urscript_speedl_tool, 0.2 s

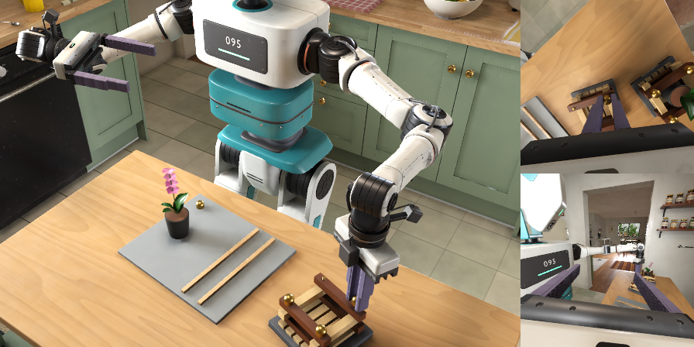R -274 570 1111, 96 7 -27, -28 13 -95, 128. L 177 844 694, 0 100 0, 45 0 -89, 19. Base. Camera 952, 0 61 79, 100 1 0

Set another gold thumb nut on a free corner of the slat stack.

speedl(in_tool([0.000, 0.000, 0.000, 0.00, 0.00, 0.00]), a=5) # right
rq_move(0) # right
speedl(in_tool([0.000, 0.002, 0.012, 0.00, 0.00, 0.00]), a=5) # left
rq_move(255) # left
set_base([0.000, 0.000, 0.00])
